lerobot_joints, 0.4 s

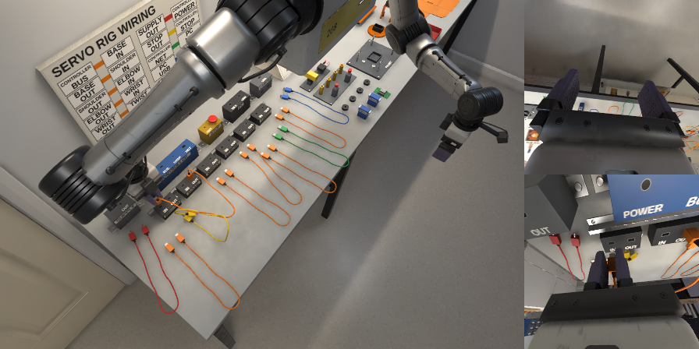R joints -31 66 -96 94 -67 -58 145, -197 -435 868, 25 0 -97, 0 100 0, 15. L joints 11 25 -32 104 27 -99 36, 403 198 944, 0 0 -100, 0 -100 0, 94. Torso joints 571. Base. Camera 339 -601 1760, -32 40 -86, 79 61 0
{"right_j1.pos": -30.9, "right_j2.pos": 65.7, "right_j3.pos": -96.2, "right_j4.pos": 94.3, "right_j5.pos": -66.8, "right_j6.pos": -57.6, "right_j7.pos": 145.5, "right_grip.pos": 16, "left_j1.pos": 10.5, "left_j2.pos": 24.7, "left_j3.pos": -32.3, "left_j4.pos": 104.4, "left_j5.pos": 26.8, "left_j6.pos": -99.2, "left_j7.pos": 35.6, "left_grip.pos": 100, "t1.pos": 571.1, "forward.pos": 0.0, "left.pos": 0.0, "turn_left.pos": 0.0}

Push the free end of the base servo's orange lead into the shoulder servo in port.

{"right_j1.pos": -31.3, "right_j2.pos": 64.7, "right_j3.pos": -96.1, "right_j4.pos": 92.7, "right_j5.pos": -68.6, "right_j6.pos": -59.0, "right_j7.pos": 147.0, "right_grip.pos": 0, "left_j1.pos": 10.5, "left_j2.pos": 24.7, "left_j3.pos": -32.3, "left_j4.pos": 104.5, "left_j5.pos": 26.8, "left_j6.pos": -99.2, "left_j7.pos": 35.6, "left_grip.pos": 100, "t1.pos": 570.9, "forward.pos": 0.0, "left.pos": 0.1, "turn_left.pos": 0.0}
